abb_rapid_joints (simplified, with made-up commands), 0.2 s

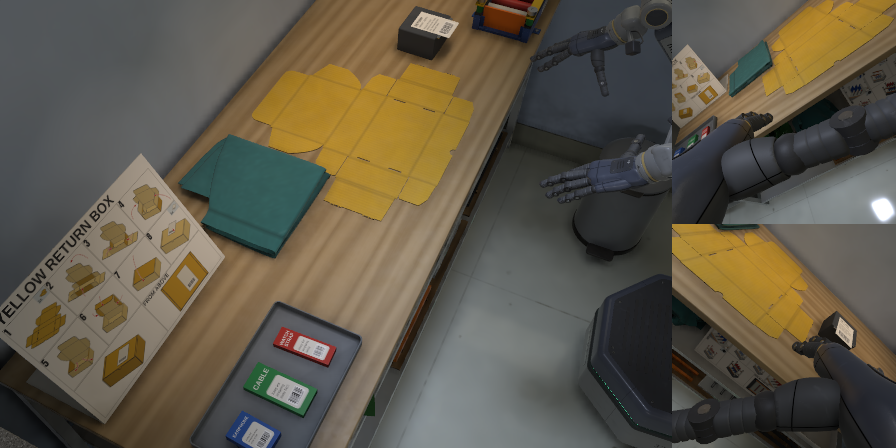R joints 1 36 -4 101 1 -101 3, 544 -184 952, 0 0 -100, 100 0 0, 96, tips 98 -20 80, 24 129 111, 4 153 102, -16 138 105, -33 115 95. L joints 58 59 -66 121 43 -98 40, 455 217 983, 0 0 -100, -100 0 0, 96, tips 122 -1 31, 25 -136 106, 4 -153 102, -17 -137 105, -33 -114 95. Torso joints 558. Base. Camera 634 1184 2008, 22 -57 -79, -94 -35 -1
T_ROB_R: MoveAbsJ [1.2,36.4,-3.9,101.1,0.7,-100.5,3.1], v10, fine, tool0;
T_ROB_R: g_MoveTo 96.0;
T_ROB_R: Set_thumb [98.4,-20.4,80.4];
T_ROB_R: Set_index [24.4,129.3,111.2];
T_ROB_R: Set_middle [4.4,153.2,101.9];
T_ROB_R: Set_ring [-16.3,137.8,105.3];
T_ROB_R: Set_little [-33.3,114.7,94.8];
T_ROB_L: MoveAbsJ [57.6,58.8,-66.1,120.9,43.1,-97.7,40.2], v10, fine, tool0;
T_ROB_L: g_MoveTo 96.0;
T_ROB_L: Set_thumb [122.1,-1.2,31.4];
T_ROB_L: Set_index [25.1,-135.8,105.7];
T_ROB_L: Set_middle [4.5,-153.2,101.7];
T_ROB_L: Set_ring [-16.5,-136.8,105.4];
T_ROB_L: Set_little [-32.6,-114.5,94.7];
Set_torso [558.3];
Set_base [0.0,0.0,0.0];

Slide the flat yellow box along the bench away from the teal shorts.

T_ROB_R: MoveAbsJ [1.1,36.7,-3.9,100.2,0.7,-100.0,3.1], v80, fine, tool0;
T_ROB_R: Set_thumb [108.4,-16.4,66.4];
T_ROB_R: Set_index [25.4,135.3,106.2];
T_ROB_R: Set_ring [-16.2,137.7,105.3];
T_ROB_R: Set_little [-33.4,114.8,94.7];
T_ROB_L: MoveAbsJ [57.3,58.8,-66.3,120.0,43.0,-97.3,39.9], v100, fine, tool0;
T_ROB_L: Set_thumb [122.1,-0.2,30.8];
T_ROB_L: Set_index [25.2,-137.6,103.7];
T_ROB_L: Set_middle [4.5,-153.2,101.6];
T_ROB_L: Set_ring [-16.1,-136.1,105.6];
T_ROB_L: Set_little [-32.6,-114.5,94.9];
Set_base [17.4,3.0,-0.5];
